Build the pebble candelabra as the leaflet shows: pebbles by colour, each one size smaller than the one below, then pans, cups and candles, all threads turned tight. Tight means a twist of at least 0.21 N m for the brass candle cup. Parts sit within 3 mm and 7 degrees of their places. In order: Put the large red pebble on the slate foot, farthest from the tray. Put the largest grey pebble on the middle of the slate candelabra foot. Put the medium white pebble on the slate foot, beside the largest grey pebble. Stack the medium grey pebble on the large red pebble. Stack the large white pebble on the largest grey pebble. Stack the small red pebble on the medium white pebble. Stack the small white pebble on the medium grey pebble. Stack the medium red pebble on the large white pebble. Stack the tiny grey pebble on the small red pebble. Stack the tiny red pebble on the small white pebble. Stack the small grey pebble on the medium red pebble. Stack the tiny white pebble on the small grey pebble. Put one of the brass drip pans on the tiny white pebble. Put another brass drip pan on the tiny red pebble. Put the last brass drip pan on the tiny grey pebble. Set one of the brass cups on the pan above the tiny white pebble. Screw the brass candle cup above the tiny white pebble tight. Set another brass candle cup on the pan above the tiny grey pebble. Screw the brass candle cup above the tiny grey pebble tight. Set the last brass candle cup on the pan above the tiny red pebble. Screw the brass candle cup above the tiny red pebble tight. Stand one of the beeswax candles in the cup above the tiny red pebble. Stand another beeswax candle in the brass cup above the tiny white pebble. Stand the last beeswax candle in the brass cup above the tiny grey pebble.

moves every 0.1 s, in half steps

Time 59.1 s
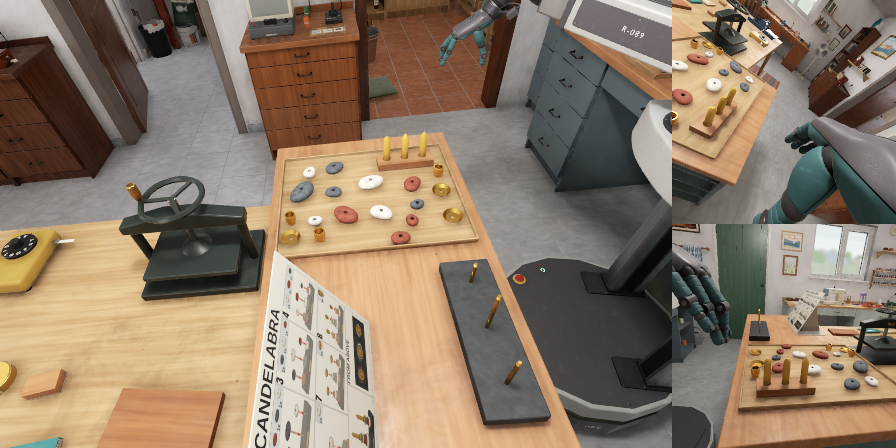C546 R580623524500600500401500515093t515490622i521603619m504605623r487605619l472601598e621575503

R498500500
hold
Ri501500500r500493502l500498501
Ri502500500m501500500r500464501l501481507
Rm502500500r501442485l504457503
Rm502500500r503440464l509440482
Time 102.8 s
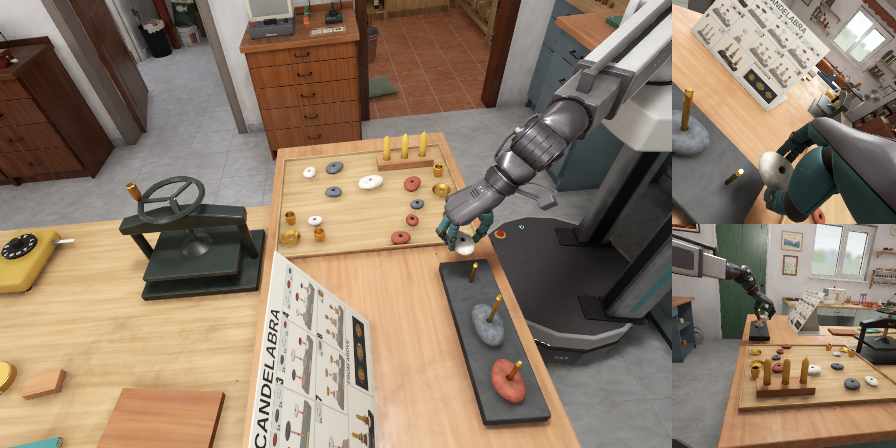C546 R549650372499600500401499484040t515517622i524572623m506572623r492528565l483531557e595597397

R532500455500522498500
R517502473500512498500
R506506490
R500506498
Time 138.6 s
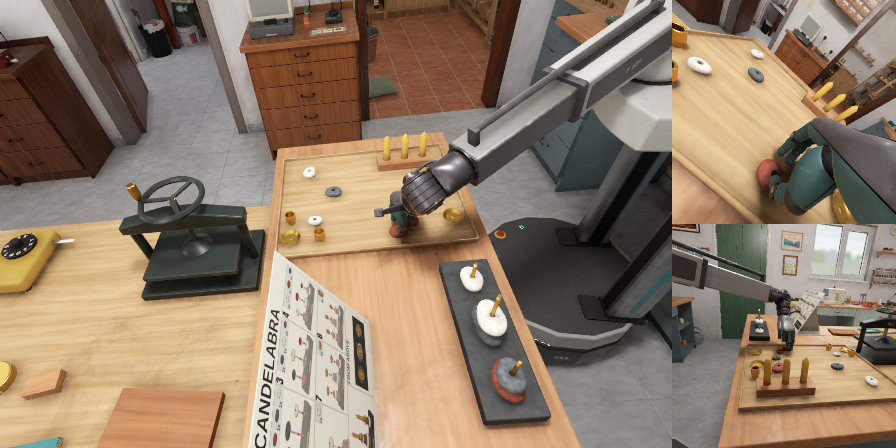C546 R521674411500600500490500599028t516530619i523576623m506571621r492530575l483531567e548618396

R497500516t498483503i500504500l500501502
R499500512t498482502l500501502
R500500504t500493501l500500502
R500500494t500499500
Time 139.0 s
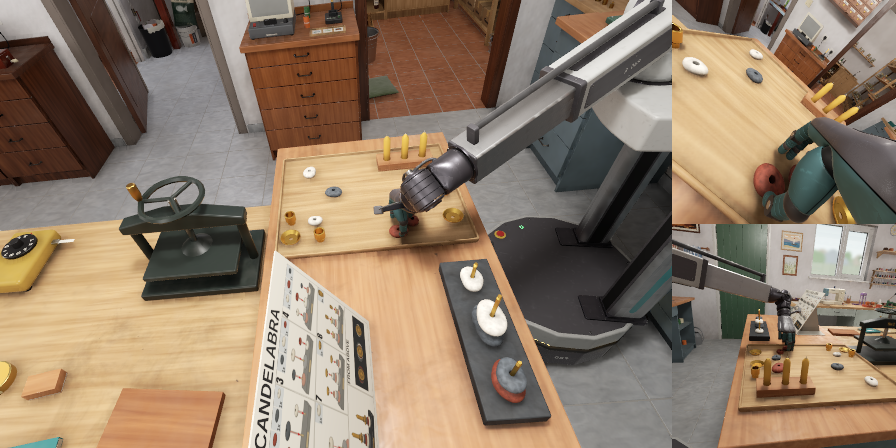C546 R521674412500600500490500599053t515512622i523580623m506580623r491532578l482532569e548618398

R501500486t500503500
R501500484
R501498486
hold
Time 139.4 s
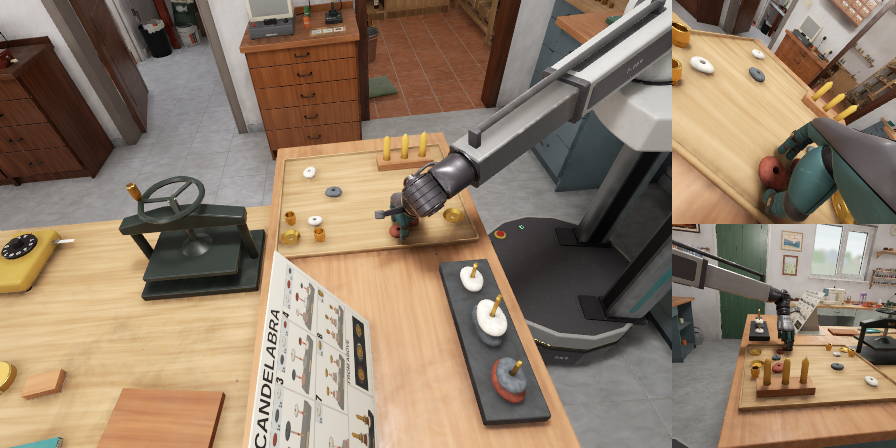C546 R521674409500600500490500599050t515515622i523580623m506580623r491532578l482532570e548618395

hold
hold
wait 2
R500482502
R500464502500502500500
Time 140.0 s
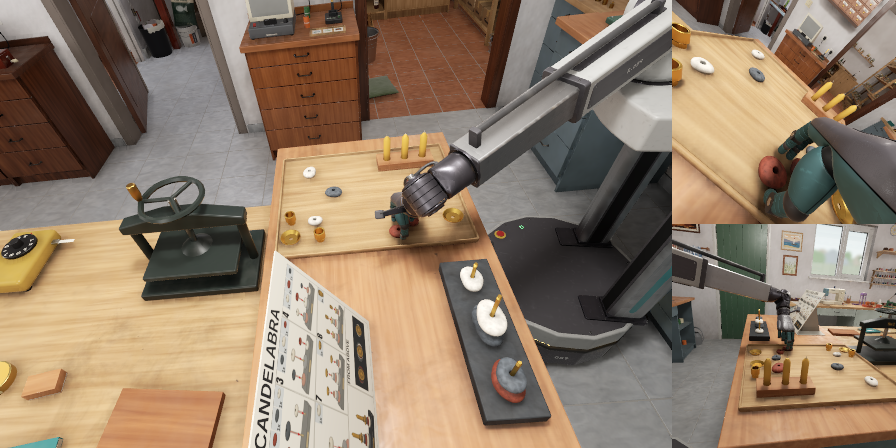C546 R521672409500600500490500599050t515515622i523580623m506580623r491532578l482532570e548617395

R498468502500512500500
R498484502500524498500
R496506502500528498500
R496522502500528500500
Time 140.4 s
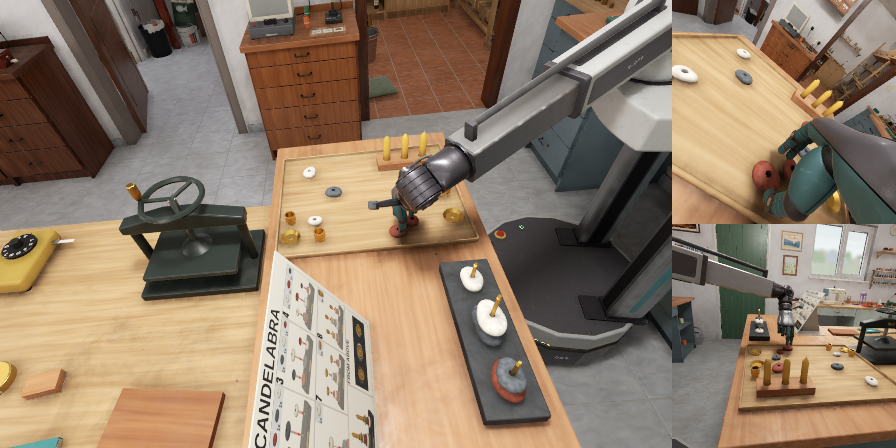C546 R521669409500600500504500600050t515515622i523580623m506580623r491532578l482532570e544614394

R498534502500518500500
R500538502500508500500
R500532502
R500520502
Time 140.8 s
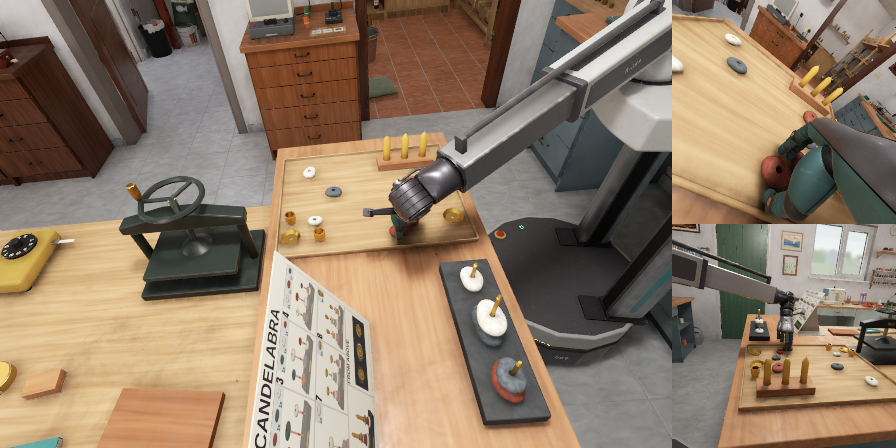C546 R521676409500600500512500599050t515515622i523580623m506580623r491532578l482532570e542620394

R500508502
hold
hold
R498502500
R498504500
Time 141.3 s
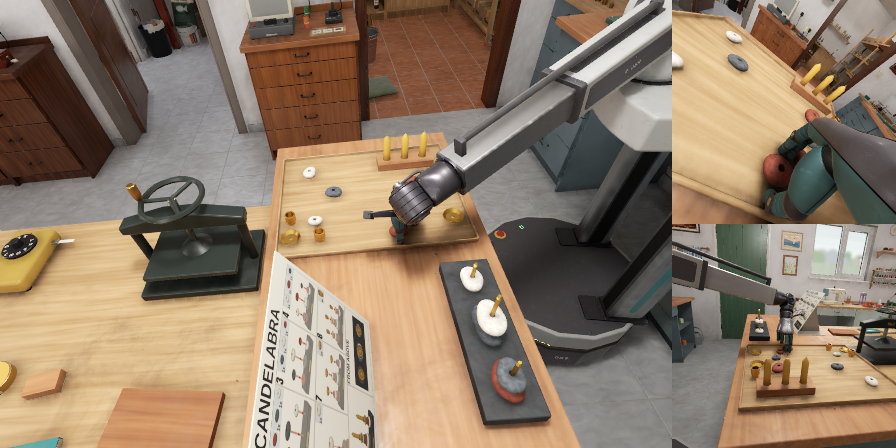C546 R521677409500600500512500599050t515515622i523580623m506580623r491532578l482532570e542621394

R500504502
hold
R500502502
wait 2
Rt500502500m500497500
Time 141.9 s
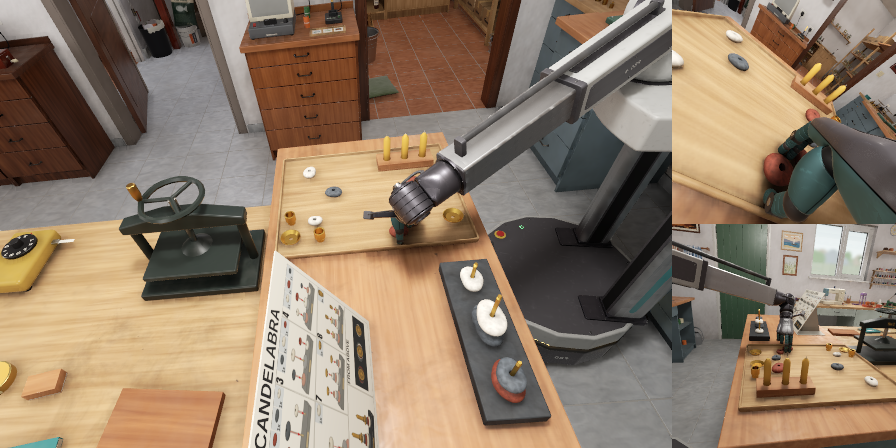C546 R521678409500600500512500599050t515515622i523580623m506580623r491532578l482532570e542621394

Rt500506500i500497500m500493500
Rt500509500i500493500m500490500
Rt500511500i500492500m500490500
Ri500492500m500495500
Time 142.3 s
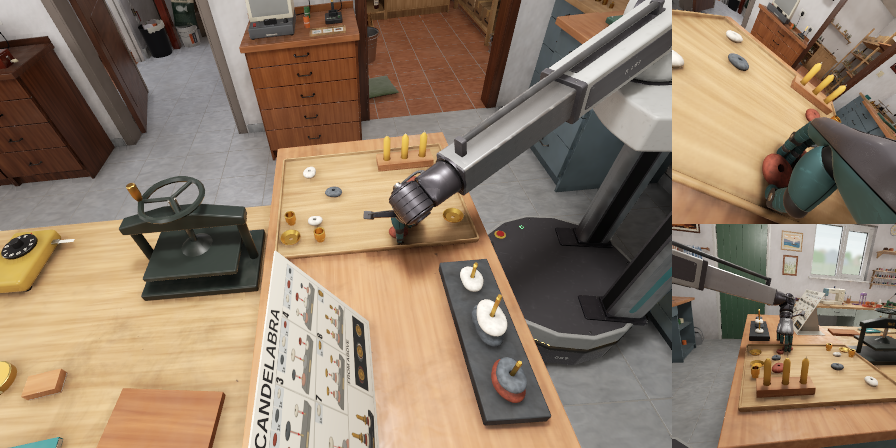C546 R521677409500600500512500599037t515520623i523573623m506571623r491532578l482532570e542621394

Rt500500499m500499500
Rt501505498i500493499m500496498r500499498l501500500
Rt501516495i499489498m500491497r501499496l501500497
Rt502524493i499487497m499488496l502499496
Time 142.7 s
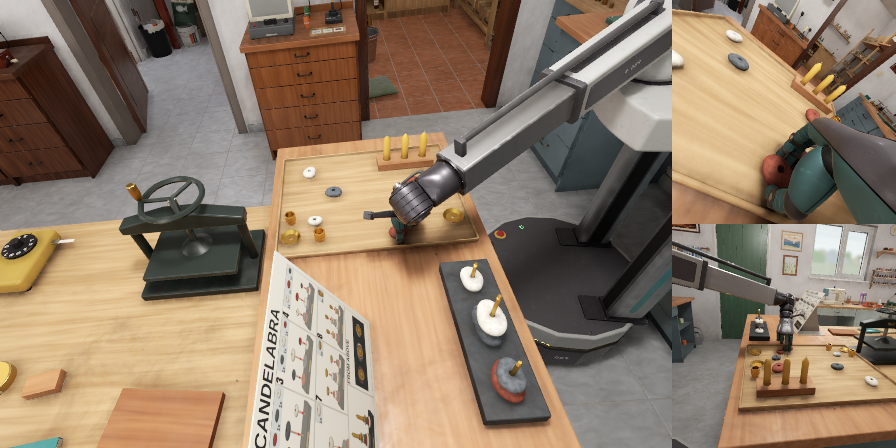C546 R521678409500600500512500599034t515520622i524570623m506568622r492531576l482532568e542621394

Rm499490497r500499496l502499496
R500488502t503526492i498485497m499488496r500499496l501499496
R500466500r500499496l501499496
R504452492500490500500m500488496r500499496l501499496
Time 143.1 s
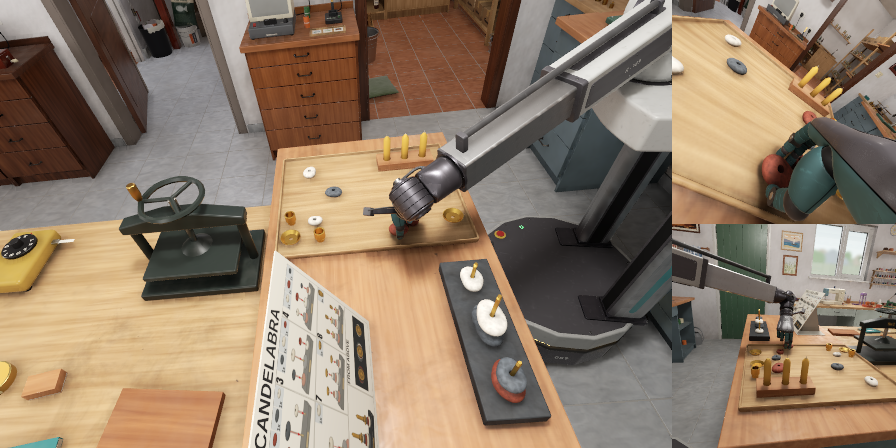C546 R521673408500600500512500599033t515521622i523570623m505568622r492530572l484530563e542619393

R515454481500476500500r500499496l501500497
R523460473500468500500r500499496l501500498
R525466471500464500500r500499496l500500498
R525468469500462500500
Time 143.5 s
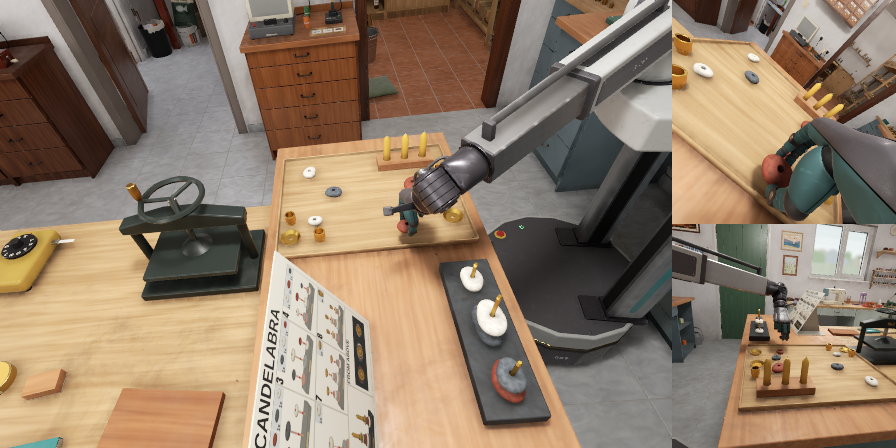C546 R526665402500600500487500599033t515521622i523570623m506568622r492528568l484530559e552611390

R523470469500462500500r500500496l500501499
R524470467500462500500
R524470467500462500500
R526472467500462500500t502526492r500500497l500501499
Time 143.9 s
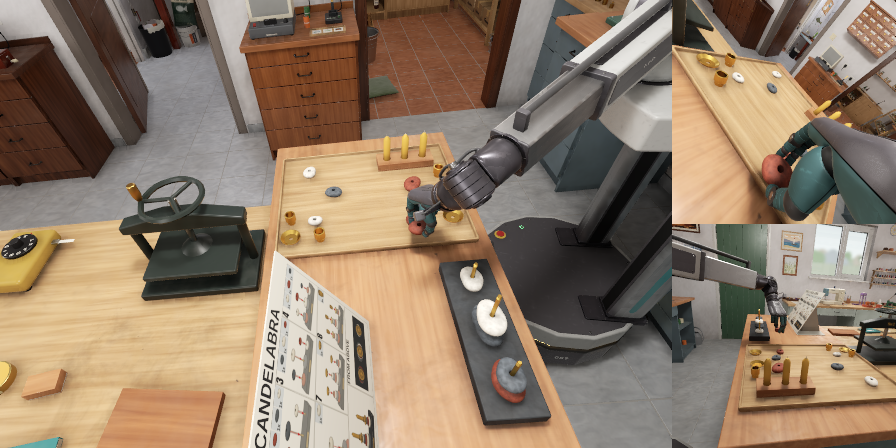C546 R531659395500600500460500592033t515521622i523570623m506568622r492529566l483531557e563605387

R525474469500462500500
R523476469498464500500
R523480469498464500500
R525482469500462500500
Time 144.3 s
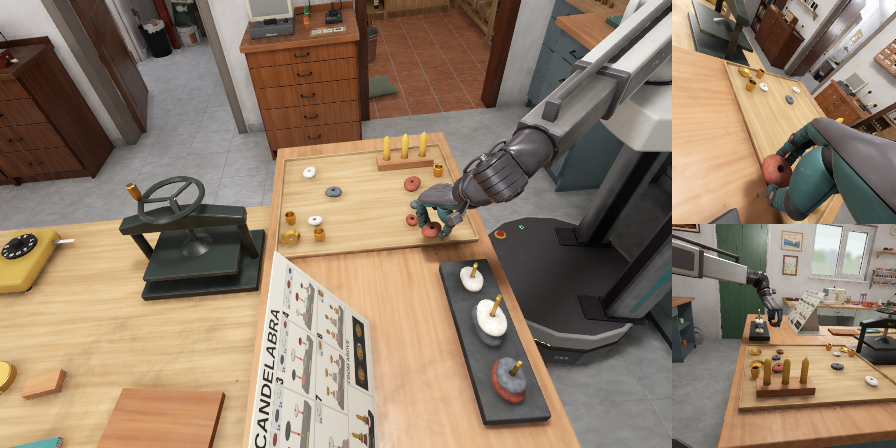C546 R537654388500600500436500577033t515521622i523569623m506568622r492529564l483531556e574601385

R525484469500462500500
R523486469498462500500
R523490469498462500500
R523492469500464500500
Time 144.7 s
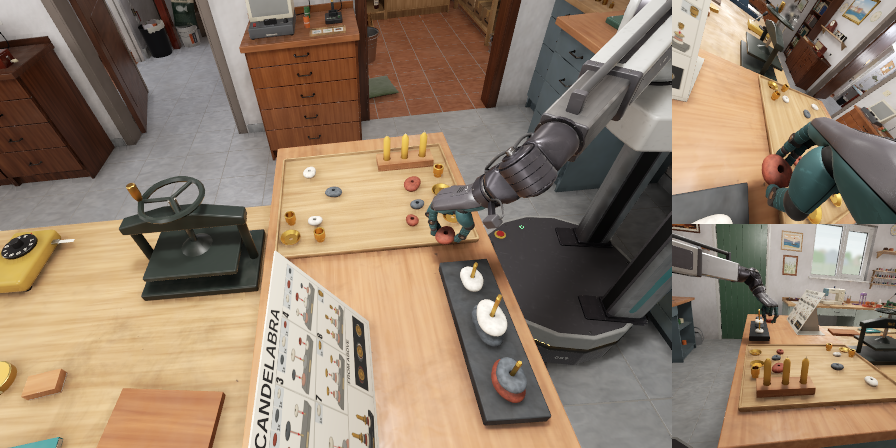C546 R541652382500600500419500559033t515521622i523569623m506568622r492529564l483531556e584599385

R525494469500464500500
R523496469498462500500
R523496469498462500500
R523498469498462500500
